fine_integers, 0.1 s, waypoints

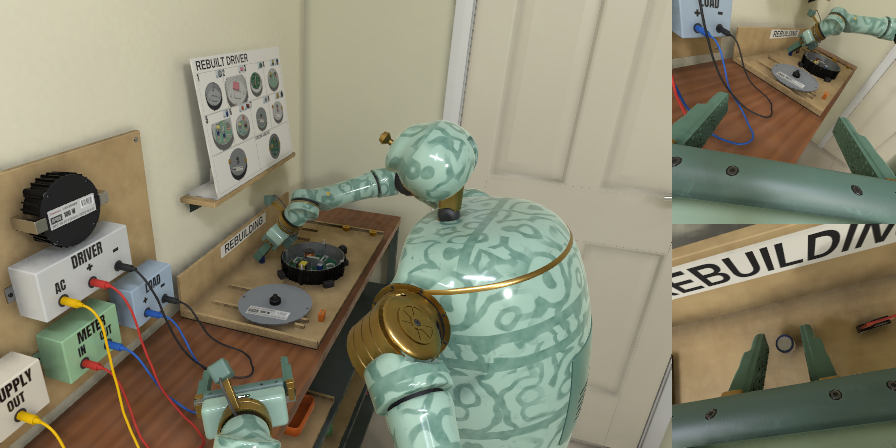R 698 -193 43, 61 13 -78, 21 -98 0, 34. L 329 301 147, 63 -75 -19, -75 -66 10, 110. Base. Camera -96 767 677, 46 -79 -40, -86 -51 3
69797,-19329,4268,-28868,-3024,-10046,3436,32869,30091,14732,18962,-7653,14969,11000,0,0,0

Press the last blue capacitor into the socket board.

69840,-19425,3729,-28792,-3174,-10059,3436,32825,30042,14683,18962,-7657,14970,11000,8,-28,0
